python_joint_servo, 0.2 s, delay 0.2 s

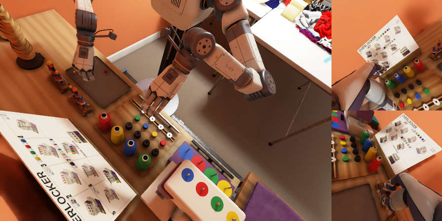R joints 49 30 -61 103 44 -67 22, 544 -36 912, 0 0 -100, 77 64 0, 4, tips 15 35 124, 24 55 126, 6 54 126, -10 42 58, -22 40 53. L joints 43 62 -30 126 54 -90 45, 500 290 1074, 0 0 -100, -100 0 0, 96, tips 15 12 123, 21 -106 124, 4 -106 125, -13 -107 122, -28 -104 102. Torso joints 746. Base. Camera 790 448 1550, -50 -19 -85, -65 73 22
right.servo_j([0.855, 0.527, -1.072, 1.800, 0.762, -1.168, 0.390])
right.gripper.move(0.004)
right.move_thumb(0.015, 0.035, 0.124)
right.move_index(0.024, 0.055, 0.126)
right.move_middle(0.006, 0.054, 0.126)
right.move_ring(-0.010, 0.042, 0.058)
right.move_little(-0.022, 0.040, 0.053)
left.servo_j([0.755, 1.075, -0.517, 2.196, 0.950, -1.576, 0.783])
left.gripper.move(0.096)
left.move_thumb(0.015, 0.012, 0.123)
left.move_index(0.021, -0.106, 0.124)
left.move_middle(0.004, -0.106, 0.125)
left.move_ring(-0.013, -0.107, 0.122)
left.move_little(-0.028, -0.104, 0.102)
torso.move(0.746)
base.move(0.000, 0.000, 0.000)

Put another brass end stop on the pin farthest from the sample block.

right.servo_j([0.979, 0.340, -1.064, 1.474, 0.820, -1.134, 0.259])
right.gripper.move(0.000)
right.move_thumb(0.016, 0.043, 0.122)
right.move_index(0.023, 0.051, 0.125)
right.move_middle(0.006, 0.051, 0.124)
right.move_ring(-0.010, 0.041, 0.058)
right.move_little(-0.021, 0.040, 0.053)
left.servo_j([0.756, 1.074, -0.517, 2.197, 0.951, -1.577, 0.785])
